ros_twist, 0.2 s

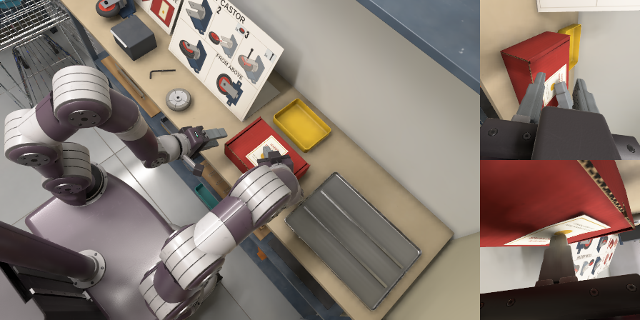R 517 -68 97, 45 67 -59, -83 56 0, 0. L 417 47 164, 83 -18 -52, 48 -23 85, 40. Base. Camera 104 -296 1073, 31 25 -92, 71 -71 5

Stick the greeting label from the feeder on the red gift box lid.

right_twist: {linear: {x: 0.000, y: 0.000, z: 0.000}, angular: {x: 0.00, y: 0.00, z: 0.00}}
right_gripper: {position: 0.000}
left_twist: {linear: {x: 0.001, y: 0.015, z: 0.005}, angular: {x: 0.03, y: 0.02, z: -0.03}}
left_gripper: {position: 0.040}
cmd_vel: {linear: {x: 0.000, y: 0.000}, angular: {z: 0.00}}
